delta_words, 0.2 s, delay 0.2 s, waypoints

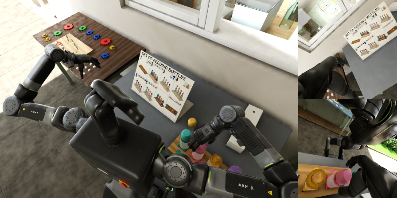R 168 790 290, 1 100 0, -95 1 -30, 68, tips 15 5 124, 23 88 125, 6 89 125, -10 41 63, -21 40 57. L -409 680 714, 1 100 0, -73 0 -69, 96, tips 15 12 123, 21 -106 124, 4 -106 125, -13 -107 122, -28 -104 102. Base. Camera 974, -8 81 58, 100 10 0

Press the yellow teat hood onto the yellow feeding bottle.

R right 3 up 47 away 136 ccw 5 open 1t500500500i500500500m500500500r500500502l500500501 L right 0 tipaway 0 B500500500
